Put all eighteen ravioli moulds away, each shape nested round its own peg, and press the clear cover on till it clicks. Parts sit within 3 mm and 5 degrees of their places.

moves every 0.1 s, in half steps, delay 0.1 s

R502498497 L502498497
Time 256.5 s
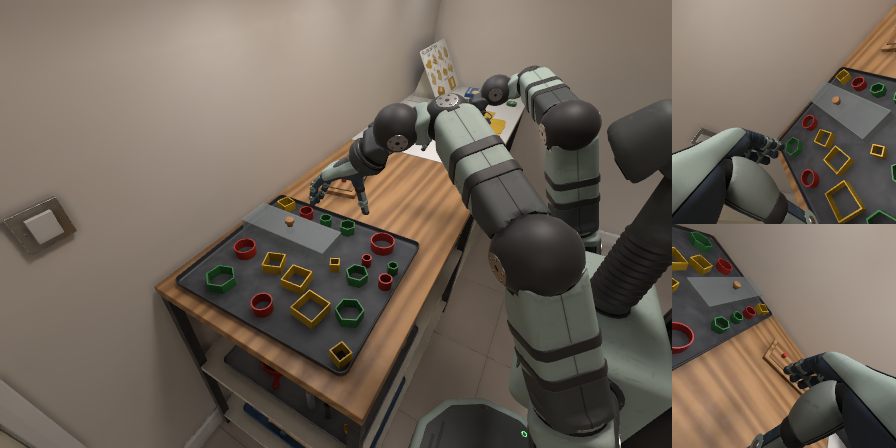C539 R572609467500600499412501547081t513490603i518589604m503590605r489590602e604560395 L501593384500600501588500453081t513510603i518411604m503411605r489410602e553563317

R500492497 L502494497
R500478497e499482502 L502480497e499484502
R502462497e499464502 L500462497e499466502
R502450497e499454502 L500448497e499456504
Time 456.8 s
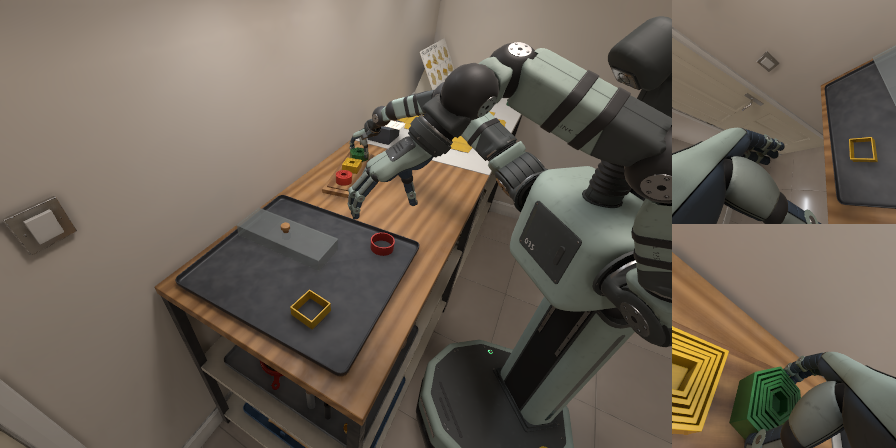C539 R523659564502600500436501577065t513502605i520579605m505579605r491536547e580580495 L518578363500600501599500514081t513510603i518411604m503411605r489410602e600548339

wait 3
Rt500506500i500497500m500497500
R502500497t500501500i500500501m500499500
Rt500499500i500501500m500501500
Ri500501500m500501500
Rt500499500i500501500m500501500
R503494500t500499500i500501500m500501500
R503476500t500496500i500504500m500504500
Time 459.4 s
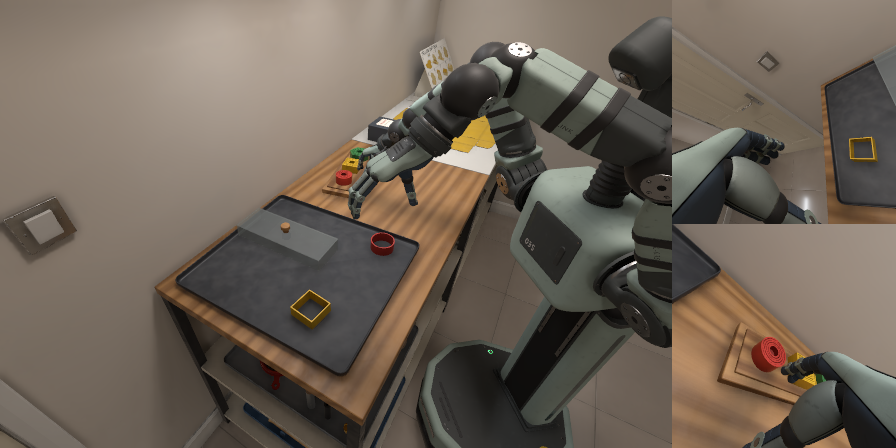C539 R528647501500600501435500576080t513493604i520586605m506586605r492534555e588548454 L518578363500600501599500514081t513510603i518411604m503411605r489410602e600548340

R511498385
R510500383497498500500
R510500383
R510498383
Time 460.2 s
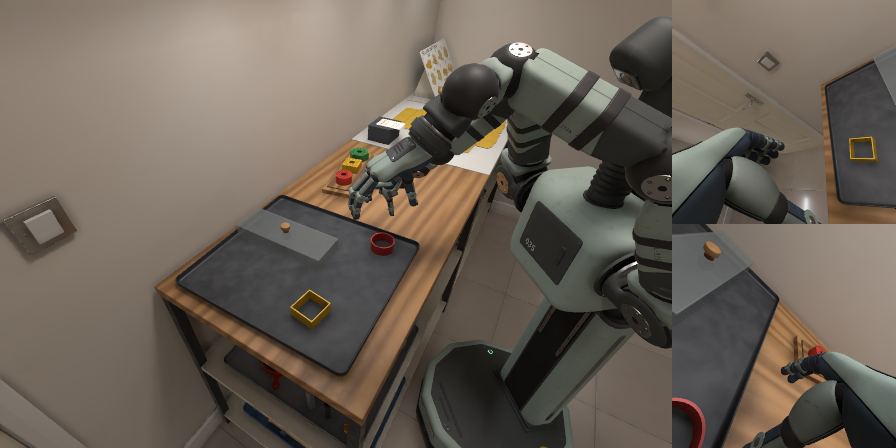C539 R532648450500600500434500575080t513493604i520586605m506586605r492534555e595547423 L518578362500600501599500514081t513510603i518411604m503411605r489410602e600548340

R506546427e454520500
R504550455e446524504
R502544478e450522509
R501526493e467516510
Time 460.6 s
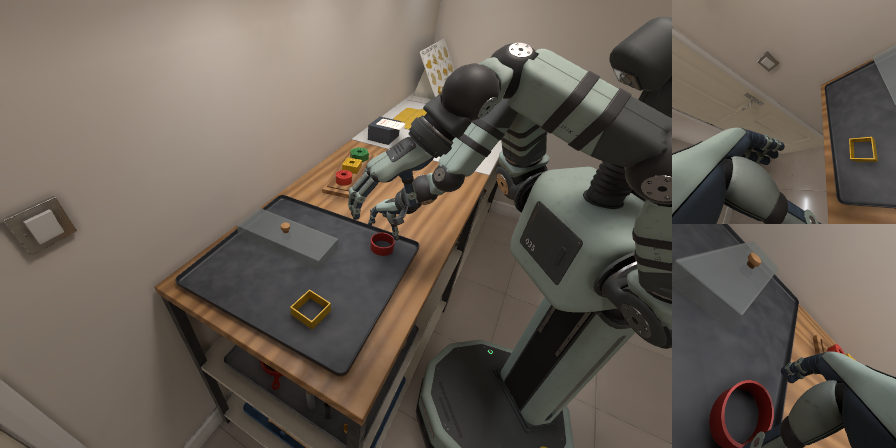C539 R533657437500600501434500575080t513493604i520586605m506586605r492534555e586551424 L518578362500600501599500514081t513510603i518411604m503411605r489410602e600549340

Re486506505
R503498500
hold
R503500500
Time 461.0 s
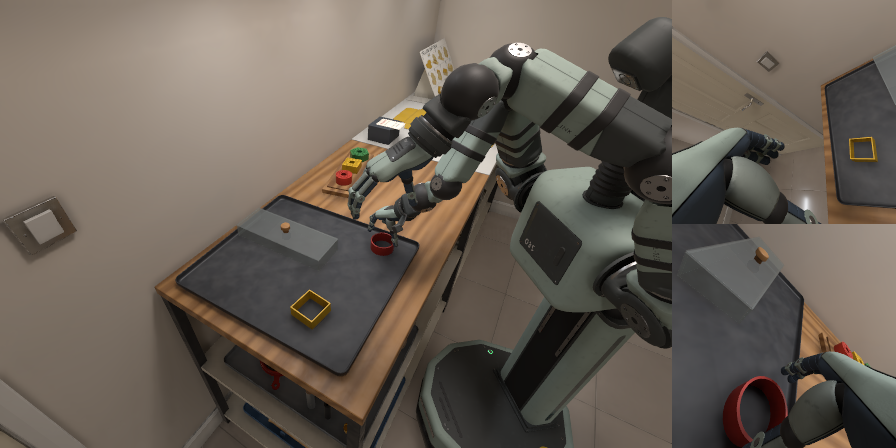C539 R533659436500600500434500575080t513493604i520586605m506586605r492534555e584551424 L518578363500600501599500514081t513510603i518411604m503411605r489410602e600549340

R502512501
R503522502t500502500i500499500m500499500
R503528502t500506500i500496500m500495500
R502526501i500496500
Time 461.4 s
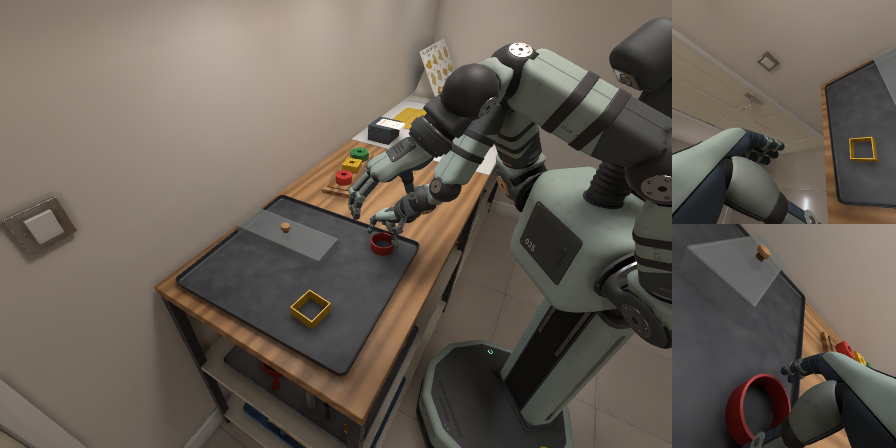C539 R533662436500600500434500575078t513495604i520585606m506585605r492534555e581554423 L518578363500600501599500514081t513510603i518411604m503411605r489410602e600549340

R502516501t500505500i500496500m500495500
Rt500505500i500496500m500495500
R503500500t500505500i500496500m500495500
Rt500502500i500496500m500495500
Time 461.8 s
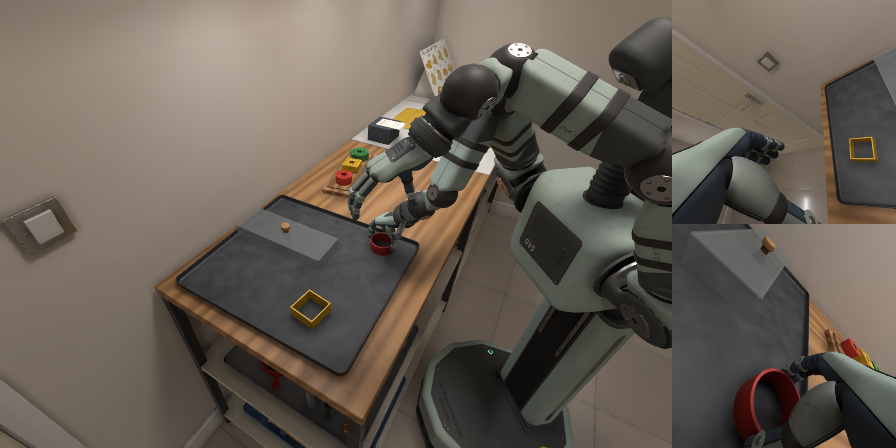C539 R533665436500600500434500575066t513501604i520579606m505579605r492534555e579555422 L518578363500600501599500514081t513510603i518411604m503411605r489410602e600549340

Rt500503500i500499500m500499500
Rt500509501i500498501m500498500r500500499
Rt500514501i500497501m500496500r500500497
Ri499495501m500495500
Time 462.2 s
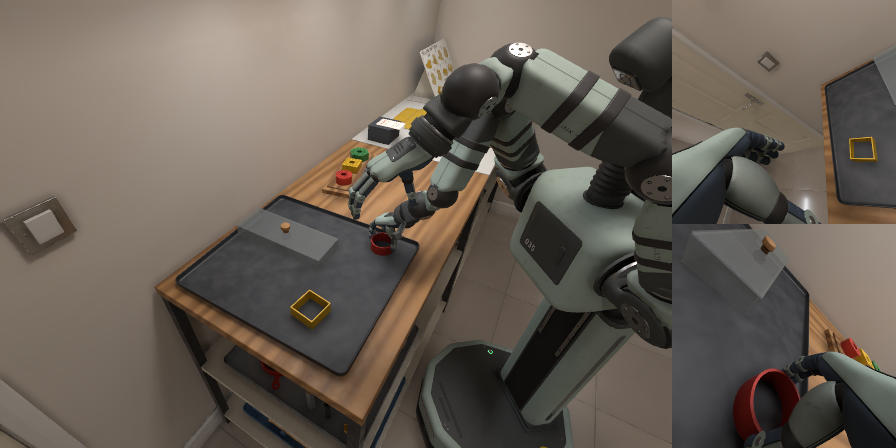C539 R533665436500600500434500575064t513502605i520579606m505579605r492534555e579555422 L518578363500600501599500514081t513510603i518411604m503411605r489410602e600549340

Ri499494500m500494499
R502500501t500511500r500500498
Rr500500498
Rm500494500r500500498
hold
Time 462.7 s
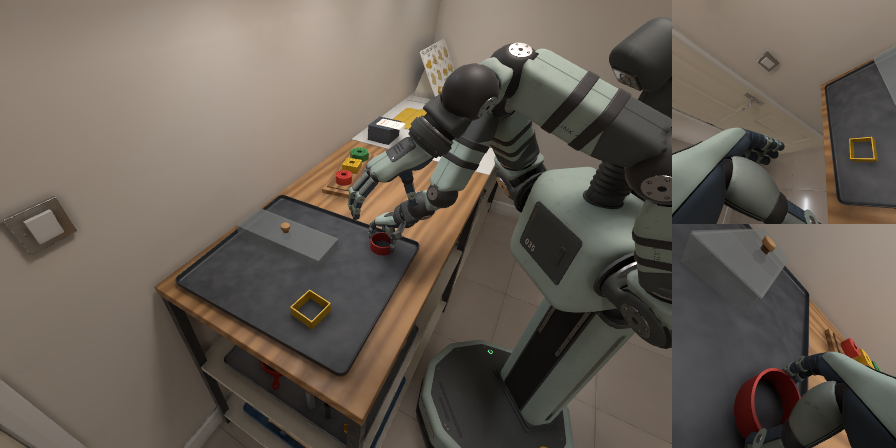C539 R533665436500600500434500575063t513502605i520578605m505578605r492534551e579555423 L518578363500600501599500514081t513510603i518411604m503411605r489410602e600549340

Rr500500498
R503490500
R503472500
R502452501r500501498
R502438501499500502500
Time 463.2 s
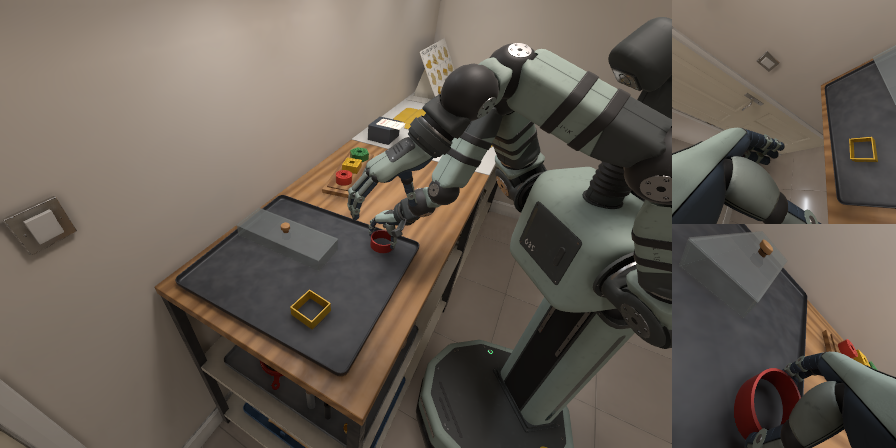C539 R533660437500600500434500575063t513502605i520578605m505578605r492535548e584552424 L518578363500600501599500514081t513510603i518411604m503411605r489410602e600549340

R499434512
R493434532
R482446562
R474466586
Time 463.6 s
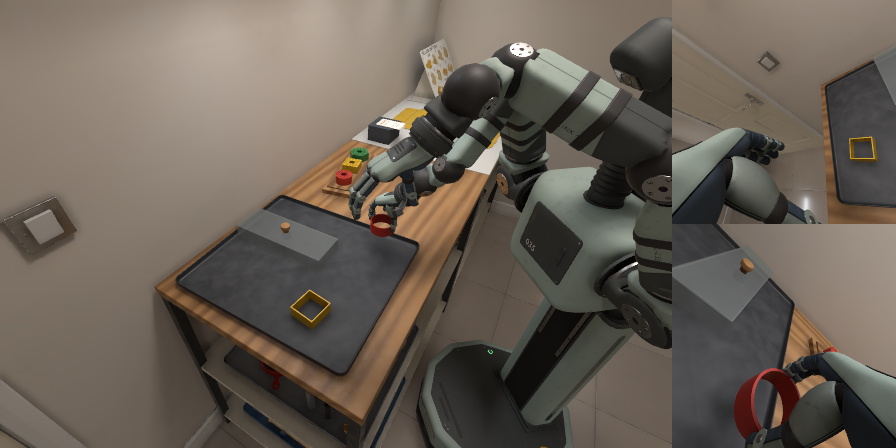C539 R531647443500600500434500575063t513502605i520578605m505578605r492535547e592546433 L518578362500600501599500514081t513510603i518411604m503411605r489410602e600549340

R470484601
R469494605
R471498606
R471498606
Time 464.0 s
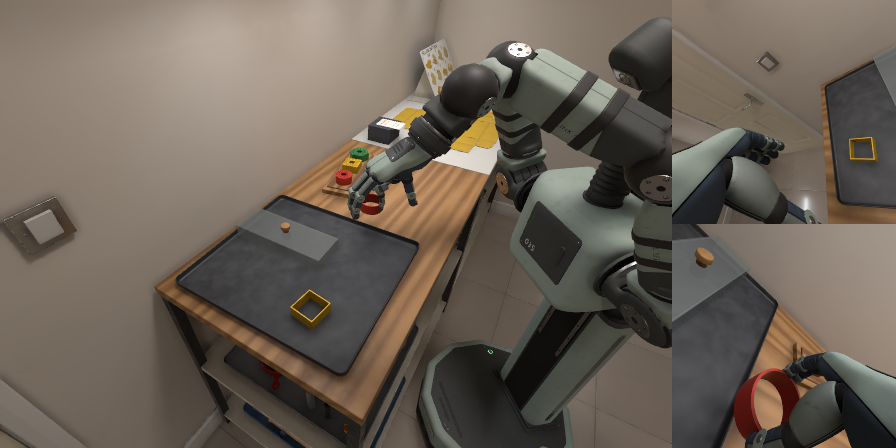C539 R524646465500600499434501575063t513502605i520578605m505578605r492535547e590546447 L518578363500600501599500514081t513510603i518411604m503411605r489410602e600549340

R469498605
R469498605
R470496603
R470496603
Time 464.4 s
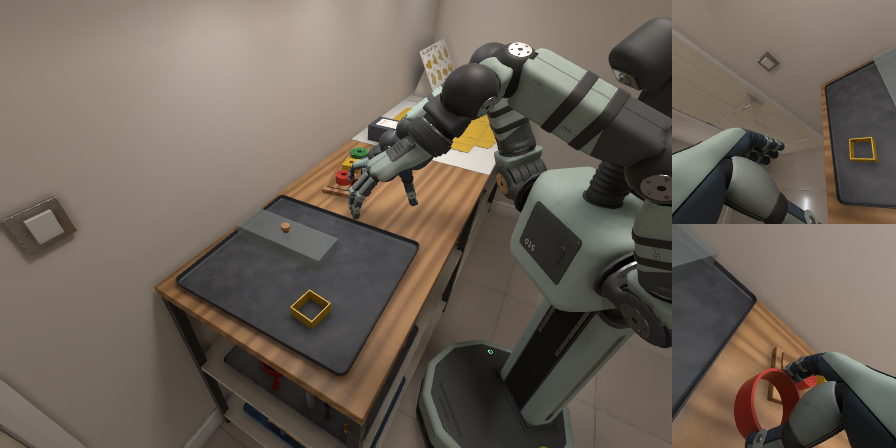C539 R517646487500600499434501575063t513502605i520578605m505578605r492535547e587550460 L518578363500600501599500514081t513510603i518411604m503411605r489410602e600549340

R469498602502500501500
R469500602
R472504598
R475508587
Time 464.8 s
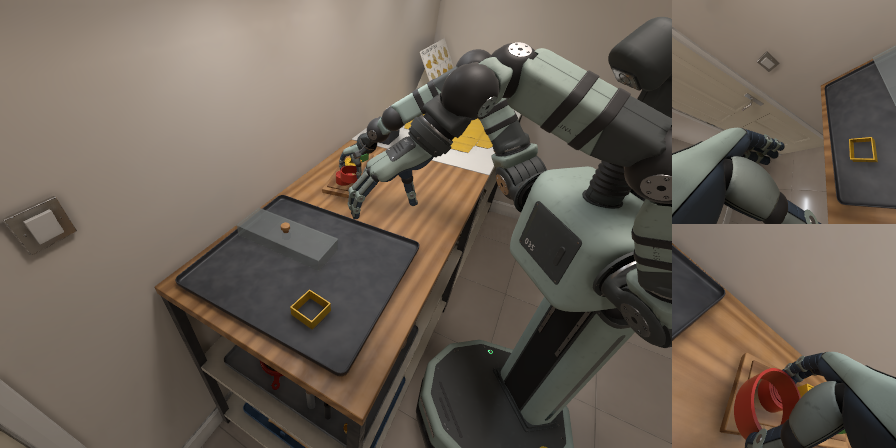C539 R511646506500600500434500575063t513502605i520578605m505578605r492535547e584555468 L518578363500600501599500514081t513510603i518411604m503411605r489410602e600549340

R480514568
R487520546
R493518525
R498508509
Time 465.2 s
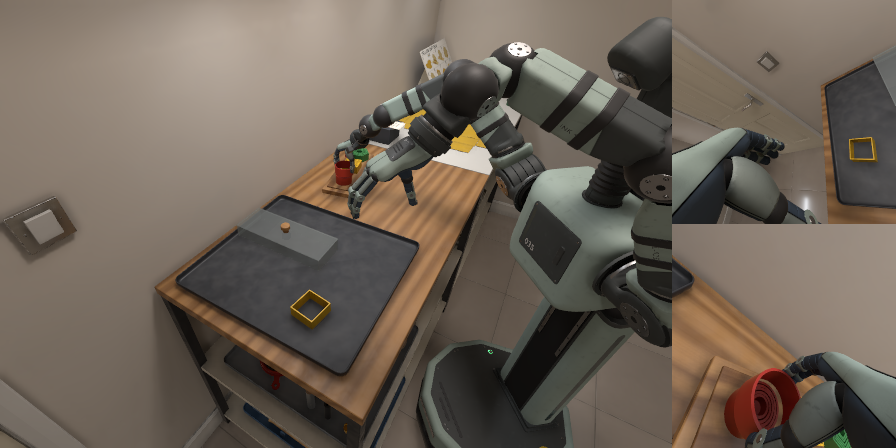C539 R507650520500600499434500575063t513502605i520578605m505578605r492535547e579563476 L518578363500600501599500514081t513510603i518411604m503411605r489410602e600549340

hold
hold
hold
hold
R502496497
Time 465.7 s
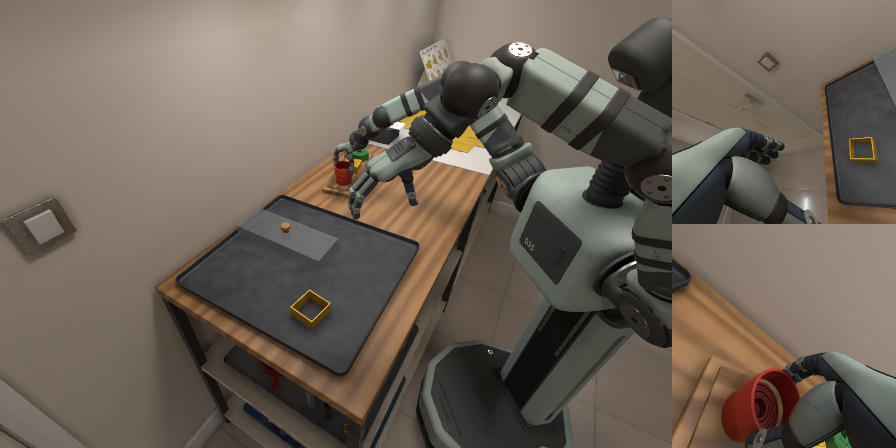C539 R506651520500600500434500575063t513502605i520578605m505578605r492535547e578563476 L518578363500600501599500514081t513510603i518411604m503411605r489410602e600548340

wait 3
R502498497
R502500497501500498500
R501502498
R501506498
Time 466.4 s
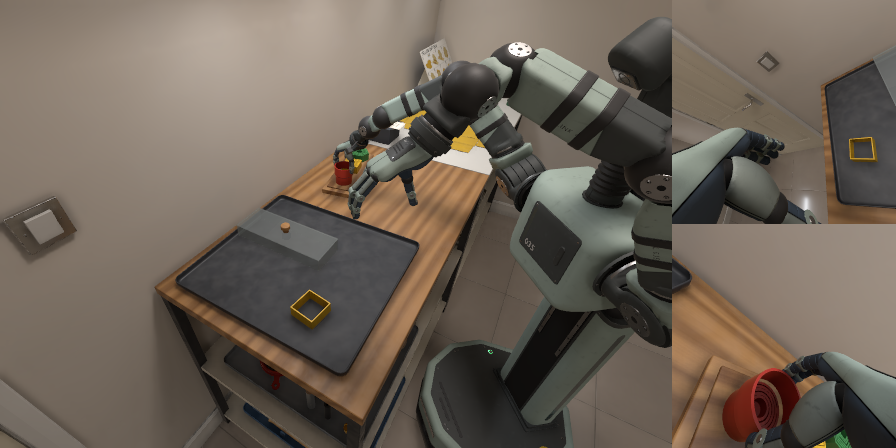C539 R507651520500600500434500575063t513502605i520578605m505578605r492535547e578563476 L518578363500600501599500514081t513510603i518411604m503411605r489410602e600549340

R502508497
R504510498
R503508500
R501508498
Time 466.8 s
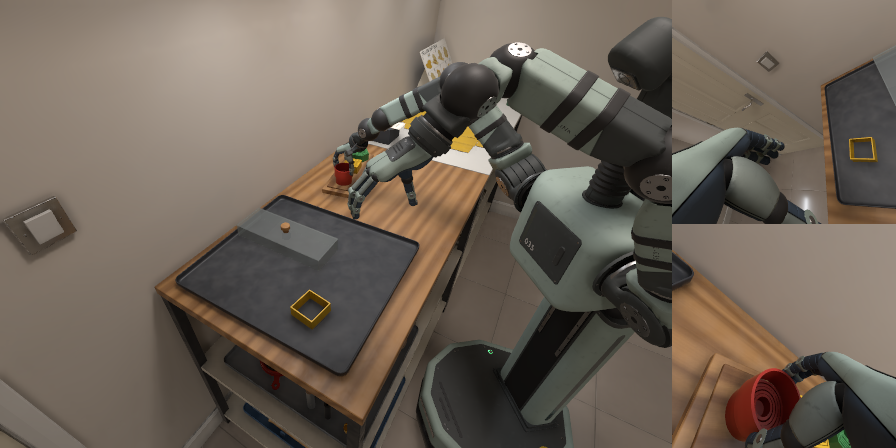C539 R507653520500600500434500575063t513502605i520578605m505578605r492535547e577564476 L518578363500600501599500514081t513510603i518411604m503411605r489410602e600549340

R501506498
R502508497
R504508498
R502508497
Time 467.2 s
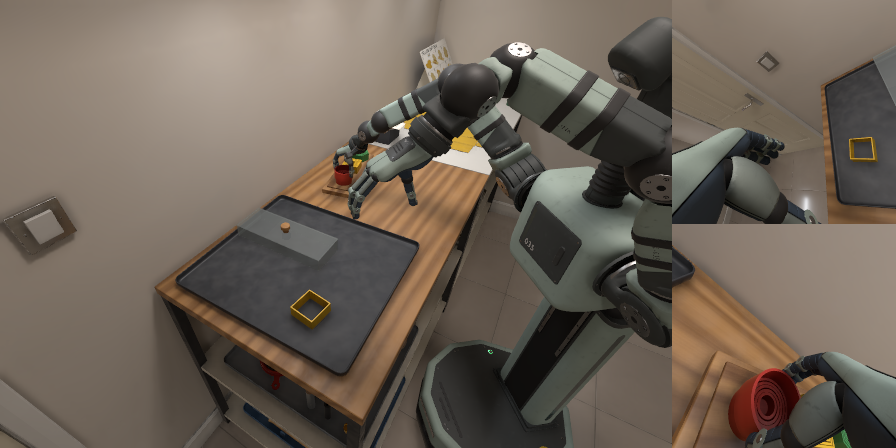C539 R506655520500600500434500575063t513502605i520578605m505578605r492535547e577565476 L518578363500600501599500514081t513510603i518411604m503411605r489410602e600549340

R503508500
R503508500
R503508500
R502508497
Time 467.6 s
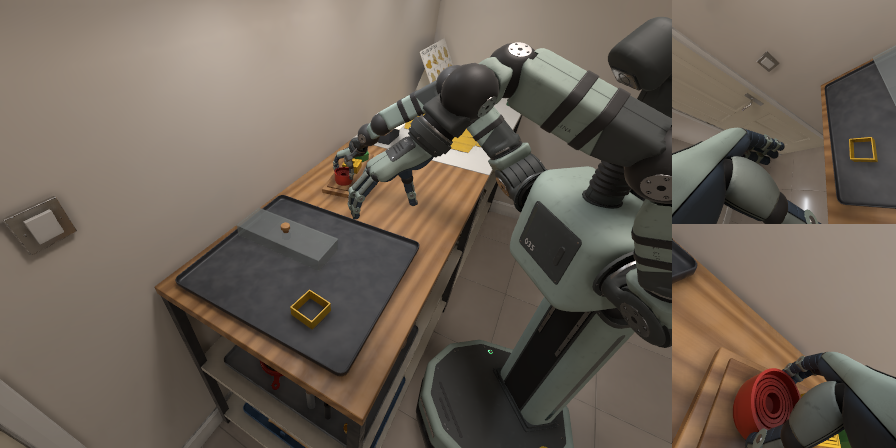C539 R507657520500600500434500575063t513502605i520578605m505578605r492535547e576566477 L518578363500600501599500514081t513510603i518411604m503411605r489410602e600549340

R502508497
R502508497
hold
R503500500
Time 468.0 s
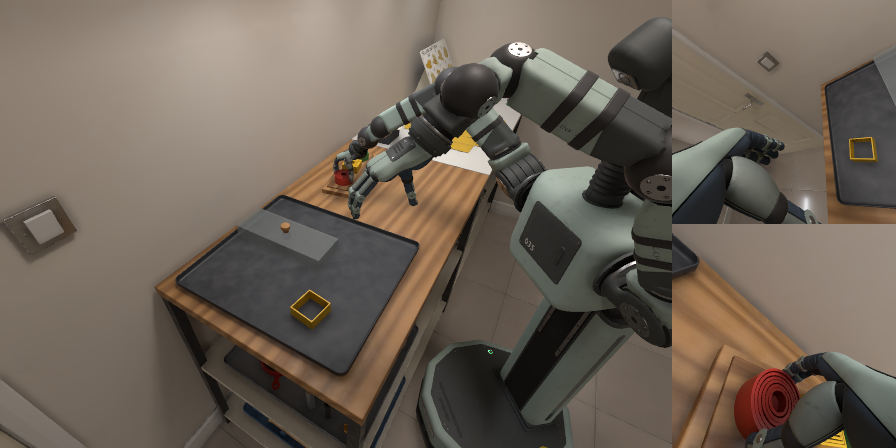C539 R507659519500600500434500575063t513502605i520578605m505578605r492535547e575567477 L518578363500600501599500514081t513510603i518411604m503411605r489410602e600548340

R503498500
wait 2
R501500498t500505500i500497500m500497500
Rt501500500i500500501m500499500
Rt500499500i500501500m500501500
R504500498i500501500
Rm500501500
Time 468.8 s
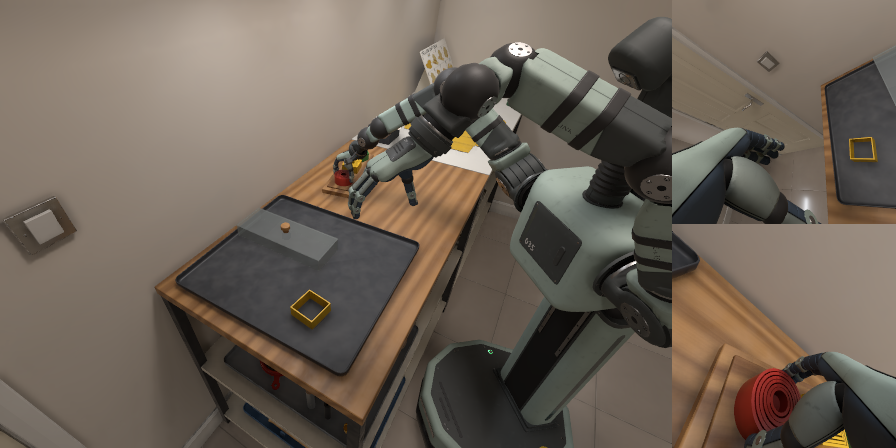C539 R506660520500600500434500575066t513500605i520579606m505579605r492535547e575567477 L518578363500600501599500514081t513510603i518411604m503411605r489410602e600549340

R501494498t500499500i500502500m500502500
R501478498t500495500i500505500m500505500
R502458497t500495500i500504500m500504500r500499504
R503446492500496500500t500496500r500498505
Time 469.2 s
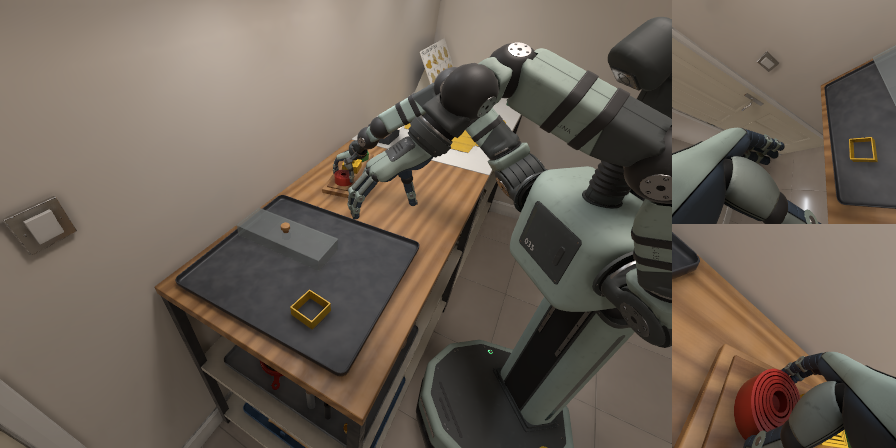C539 R506657520500600500434500575073t512497605i520584605m505583605r492535547e576565477 L518578363500600501599500514081t513510603i518411604m503411605r489410602e600549340

R500442480500492500500t500498500m500501500r500499506
R496456454500482500500t500498500i500501500m500502500r500500504
R489474426500474500500r500500503
R485486405500468500500
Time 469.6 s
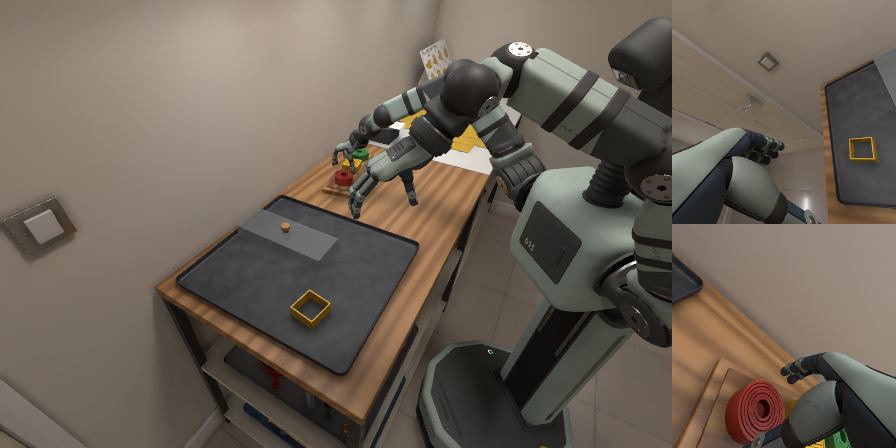C539 R506648513500600500427500569079t512494604i520585605m505585605r492534554e580560473 L518578363500600501599500514081t513510603i518411604m503411605r489410602e600549340

R484492394500466500500
R483498391500464500500r500500501
R483498391500464500500
R485498392500462500500e496494479
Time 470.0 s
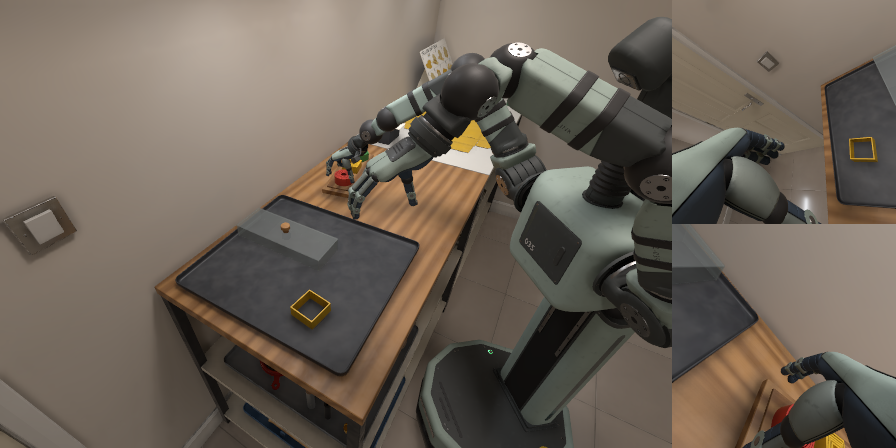C539 R502647492500600500413500548080t512493604i520585605m505586605r492534555e581556466 L518578363500600501599500514081t513510603i518411604m503411605r489410602e600549340

R485498392500464500500
R485498392500464500500
R483498391500464500500
R483498391500464500500
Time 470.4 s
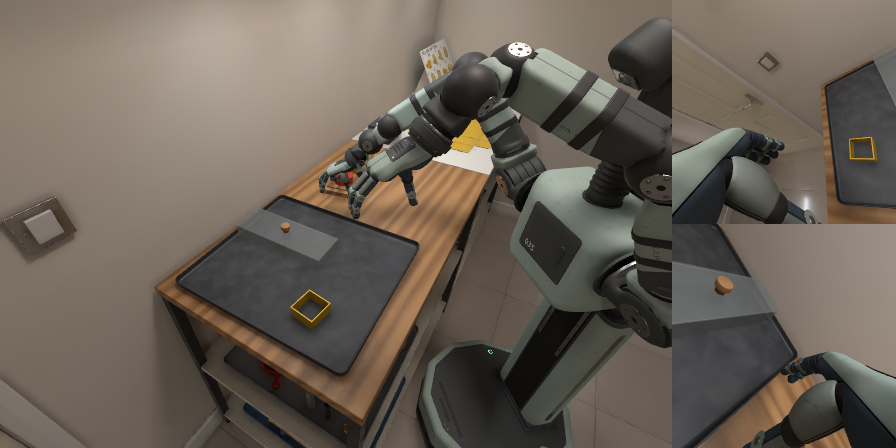C539 R498647469500600501403500524080t512493604i520585605m505586605r492534556e579555461 L518578363500600501599500514081t513510603i518411604m503411605r489410602e600549340

R483498391497464500500
R483498391497462500500
R485498392500462500500
R485498392500464500500
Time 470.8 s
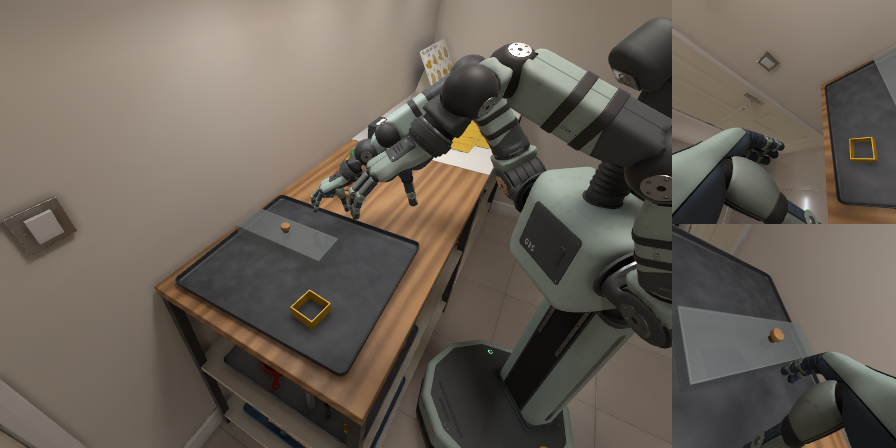C539 R495647450500600500400500501080t512493604i520585605m505586605r492534556e577555456 L518578363500600501599500514081t513510603i518411604m503411605r489410602e600549340

R483498391500464500500
R483498391500464500500
R483498391499464502500
R486498391499464502500
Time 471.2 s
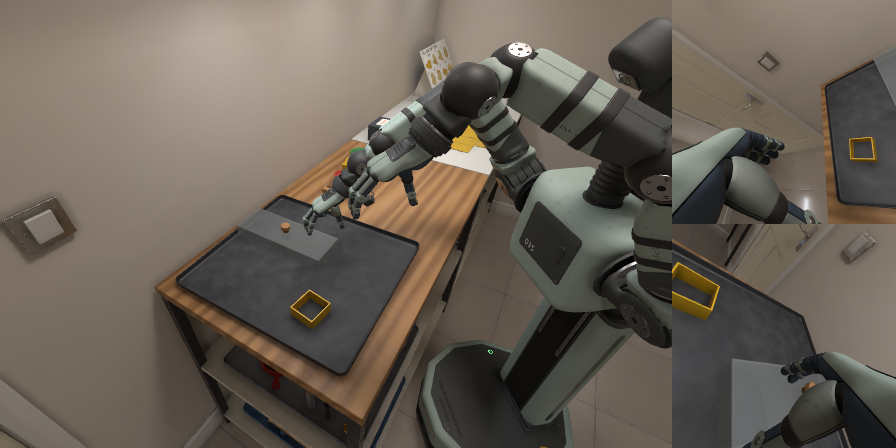C539 R491647424500600500404501471080t512493604i520585605m505586605r492534556e571559446 L518578363500600501599500514081t513510603i518411604m503411605r489410602e600549340

R485498392500464500500
R485498392500464500500
R485500392500464500500
R484508394499464502500
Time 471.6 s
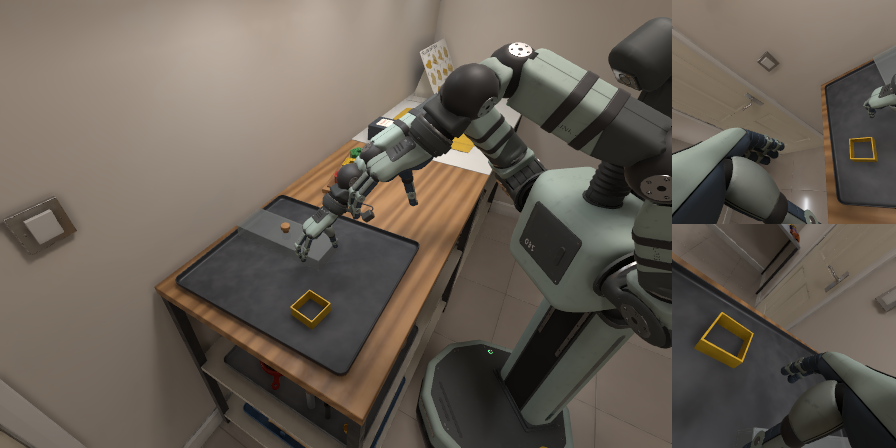C539 R487647402500600500415501447080t512493604i520585605m505586605r492534556e565564437 L518578363500600501599500514081t513510603i518411604m503411605r489410602e601549340

R484516397499464502500
R488532412499466502500
R492544433500470500500
R496546459500478500500
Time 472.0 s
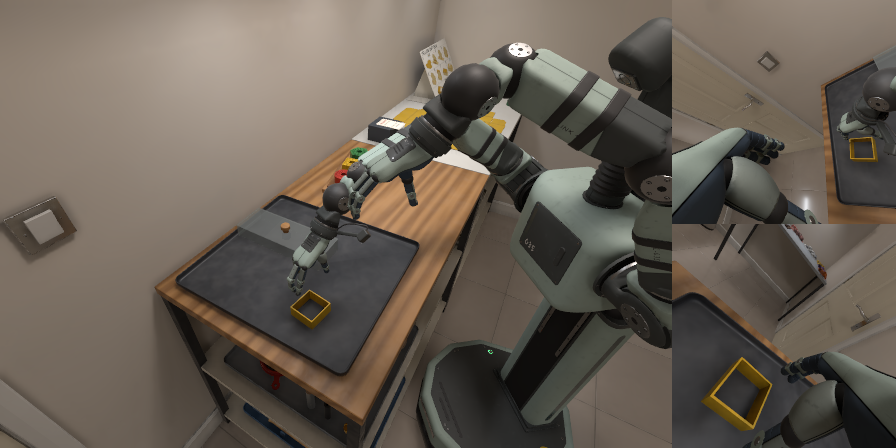C539 R484652382500600500431500428080t512493604i520585605m505586605r492534556e558576429 L518578362500600501599500514081t513510603i518411604m503411605r489410602e601548340

R499540482499486502500
R501524496
hold
hold
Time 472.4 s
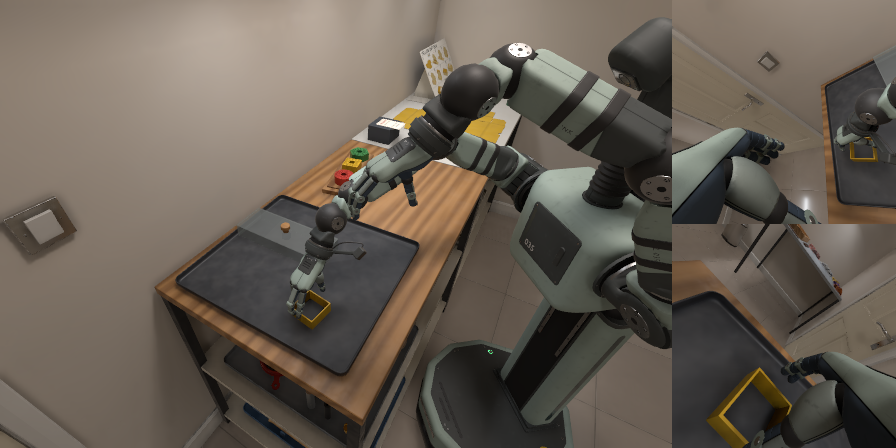C539 R483659378500600500437500422080t512493604i520585605m505586605r492534556e556581428 L518578363500600501599500514081t513510603i518411604m503411605r489410602e601548340

hold
hold
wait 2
R503498502
hold
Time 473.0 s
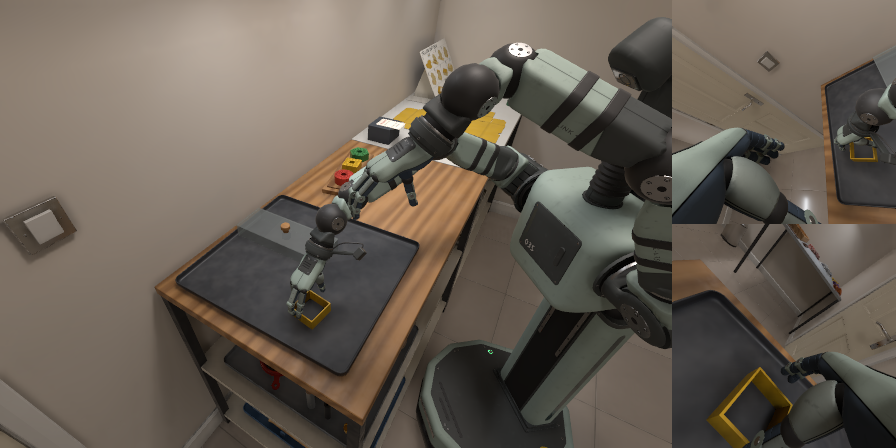C539 R483659378500600500437500422080t512493604i520585605m505586605r492534556e556581428 L518578363500600501599500514081t513510603i518411604m503411605r489410602e601548340

hold
hold
R502512501
R502524501t500502500i500499500m500498500
R502530501t500505500i500496500m500495500
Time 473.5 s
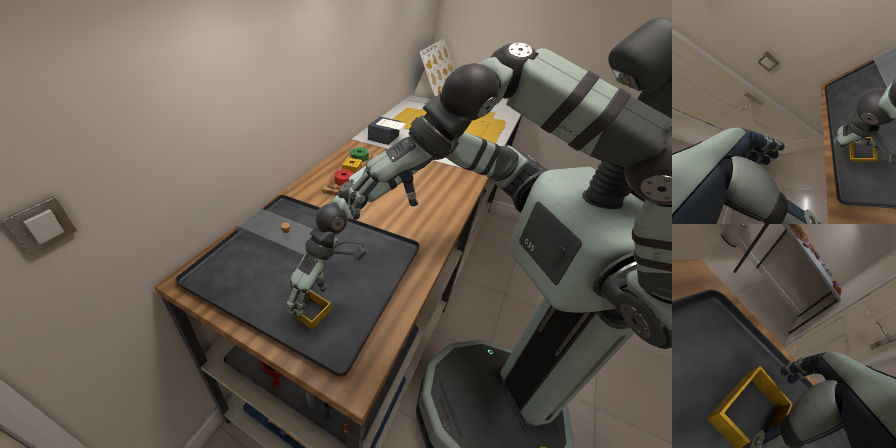C539 R483660378500600500437500422080t512493604i520585605m505586605r492534556e555581428 L518578363500600501599500514081t513510603i518411604m503411605r489410602e601548340

R503526500i500496500m500495500
R503518500t500504500i500496500m500495500
R503506500t500504500i500496500m500495500
R503500500500500500500t500505500i500496500m500495500
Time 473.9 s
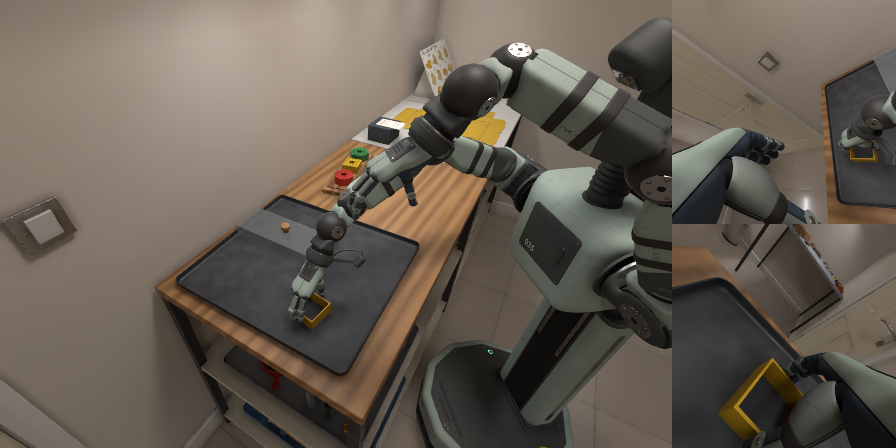C539 R483665378500600500437500422069t513499605i520581606m505580605r492534556e554584427 L518578363500600501599500514081t513510603i518411604m503411605r489410602e601548340

Rt500499500i500496500m500499500
Rt500503500i500499500m500498500
Rt500509501i500499500m500497500r500500498
R502494501t500515501i500497501m500494500
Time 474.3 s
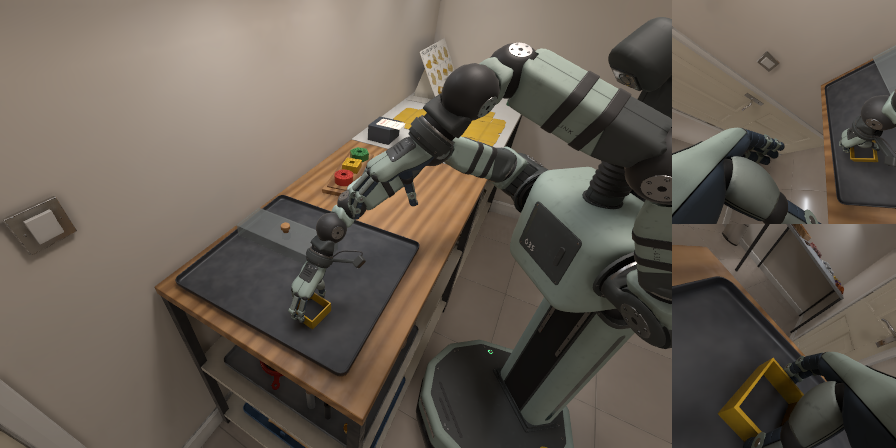C539 R483666378500600500437500422067t513499604i520578605m505578605r492534556e554584427 L518578363500600501599500514081t513510603i518411604m503411605r489410602e601548340

R502480501t500513501r500500497
R503460500i499494501m500493500
R503444500r500500498
R505434504500502500500m500492500r500500498
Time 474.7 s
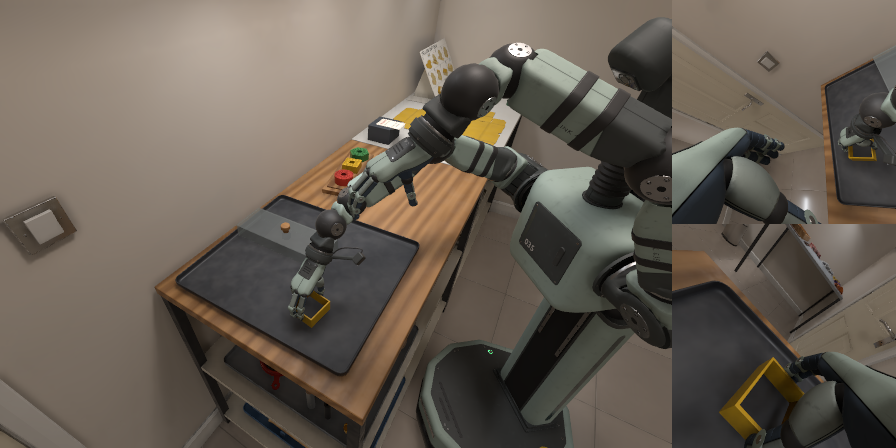C539 R483660378500600500437500422065t513501605i520579606m505578605r492534553e555581428 L518578363500600501599500514081t513510603i518411604m503411605r489410602e601548340

R507432523500508500500i500494500r500500498
R512436547500514500500
R517454576500520500500t501512500r500500498
R521472597500522500500
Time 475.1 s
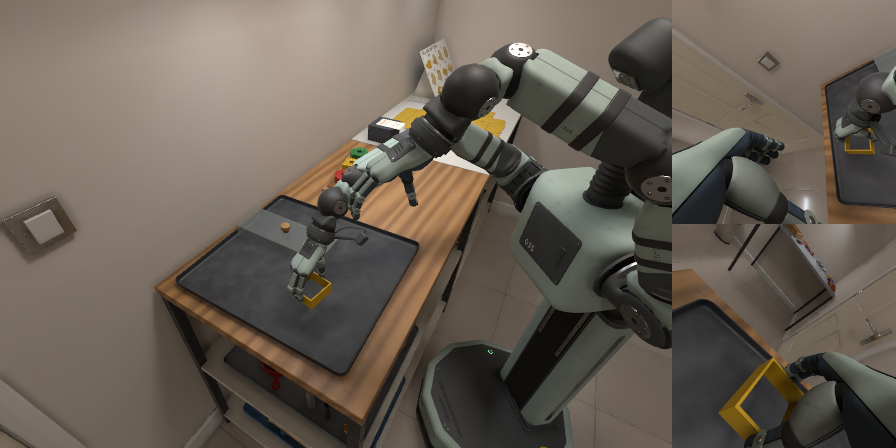C539 R484647385500600500432500427064t512501605i520578606m506578605r492534550e561570433 L518578362500600501599500514081t513510603i518411604m503411605r489410602e601548340

R523488607500524500500
R522496608500524500500m500494499r500501498
R522500608501524498500
R522498608501522498500
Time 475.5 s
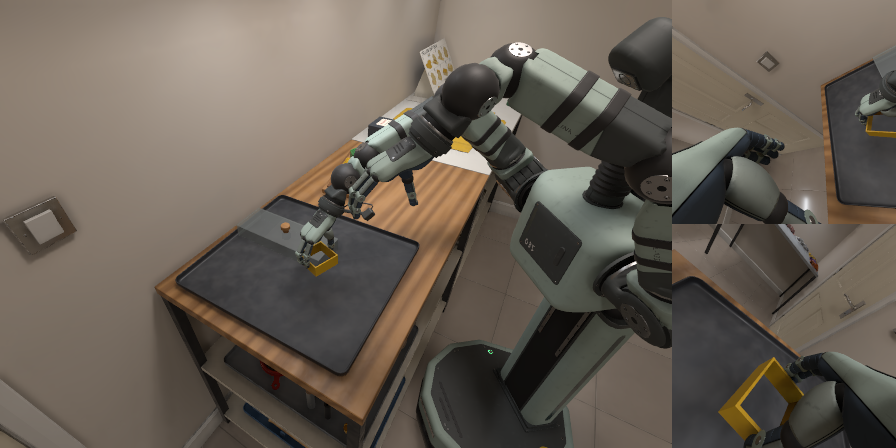C539 R488645407500600499420499439065t513501605i520578605m506578605r492534548e568562444 L518578363500600501599500514081t513510603i518411604m503411605r489410602e601549340

R523498607500522500500
R523498607500522500500r500501499
R523498607500524500500e525488555
R523498607500524500500
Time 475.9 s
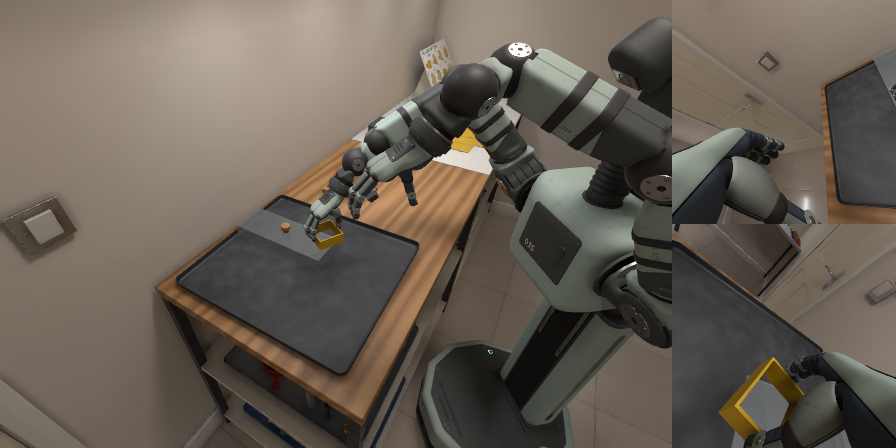C539 R492645427500600500413500451065t513501605i520578605m506578605r492535547e572559453 L518578363500600501599500514081t513510603i518411604m503411605r489410602e601549340

R523498607502522501500
R523498607503522500500
R523498607501524498500
R523498607500524500500
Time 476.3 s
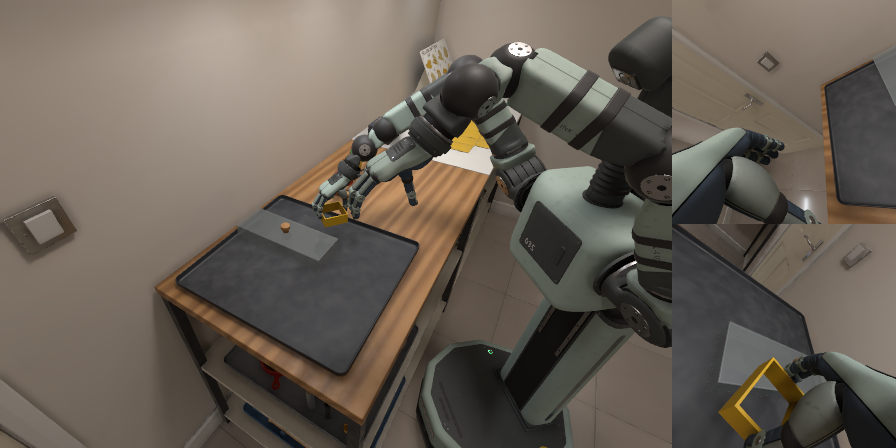C539 R497645453500600500405500469065t513501605i520578605m506578605r492536547e580556466 L518578363500600501599500514081t513510603i518411604m503411605r489410602e600548340

R525498605500522500500
R523496607500522500500
R523496607500524500500
R525498605501524498500
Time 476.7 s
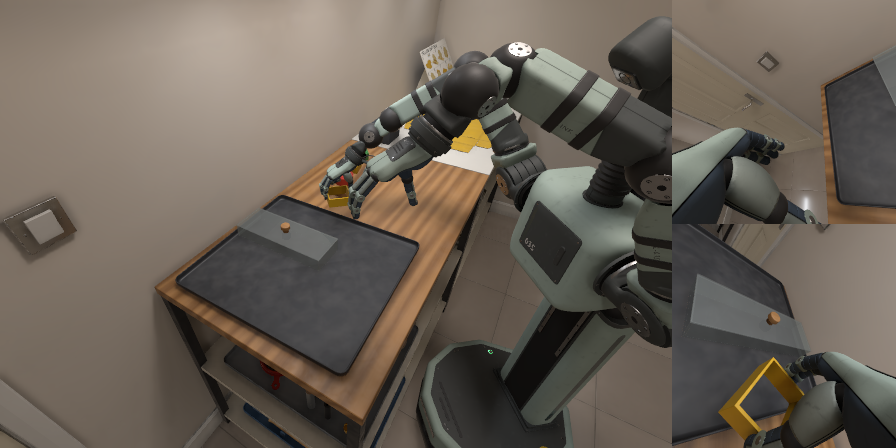C539 R501645472500600499402500483065t513501605i520578605m506578605r492536547e584557473 L518578363500600501599500514081t513510603i518411604m503411605r489410602e600548340

R523498604503524500500
R522496606502522501500
R523496607500522500500
R523498607500524500500
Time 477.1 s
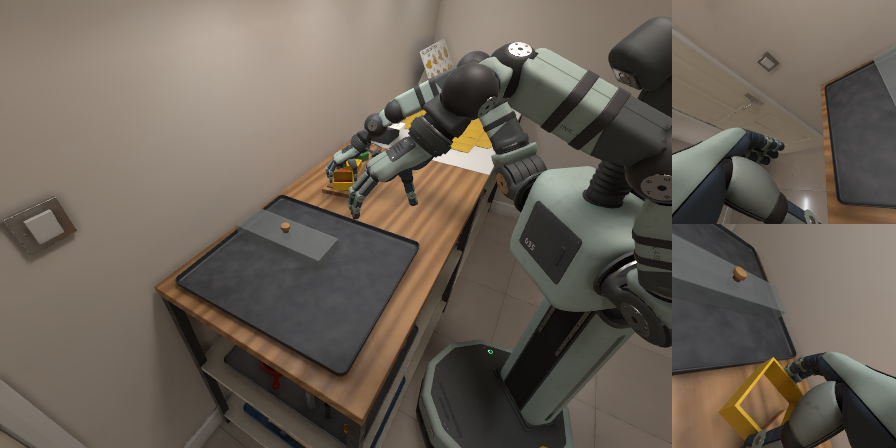C539 R505645495500600500400500500065t513501605i520578605m506578605r492536547e588559480 L518578363500600501599500514081t513510603i518411604m503411605r489410602e600548339

R523498607500524500500
R525498605502524501500
R525498605502524501500
R523500604500522500500
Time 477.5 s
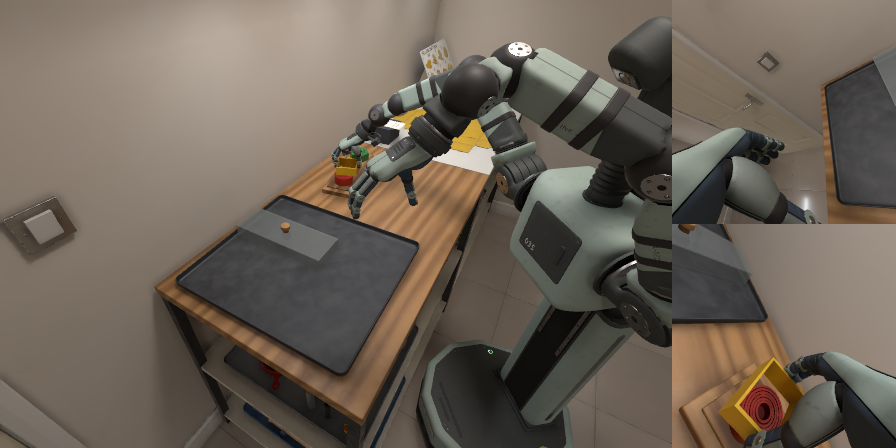C539 R510646520500600500402500519065t513501605i520578605m506578605r492536547e591564488 L518578363500600501599500514081t513510603i518411604m503411605r489410602e600548339

R520508594500520500500
R519514580501518498500t499512500r500501500
R514520557503514500500
R510522536502510501500
